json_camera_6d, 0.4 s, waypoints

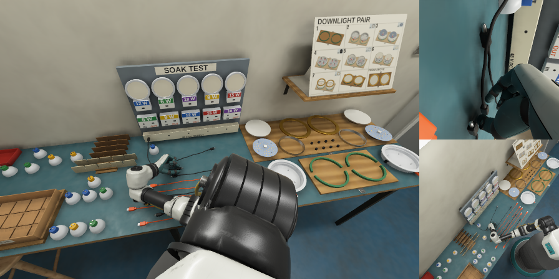R -161 143 850, 76 33 56, -19 -71 68, 10, tips 14 29 124, 15 65 125, 6 43 74, -10 40 66, -21 39 59. Base. Head -69 46. Camera 723, 0 -69 -72
{"arm": {"position": [-0.161, 0.143, 0.850], "rotation": [-0.618, 0.620, 0.484, -0.186, -0.713, 0.676], "gripper": 0.010, "thumb": [0.014, 0.029, 0.124], "index": [0.015, 0.065, 0.125], "middle": [0.006, 0.043, 0.074], "ring": [-0.010, 0.040, 0.066], "little": [-0.021, 0.039, 0.059]}, "base": [0.000, 0.000, 0.000], "head": [-1.211, 0.801]}

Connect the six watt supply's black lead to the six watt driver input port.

{"arm": {"position": [-0.161, 0.144, 0.851], "rotation": [-0.619, 0.622, 0.479, -0.186, -0.709, 0.680], "gripper": 0.000, "thumb": [0.015, 0.036, 0.124], "index": [0.016, 0.058, 0.126], "middle": [0.007, 0.043, 0.074], "ring": [-0.010, 0.040, 0.066], "little": [-0.021, 0.039, 0.059]}, "base": [0.000, 0.000, -0.001], "head": [-1.209, 0.801]}
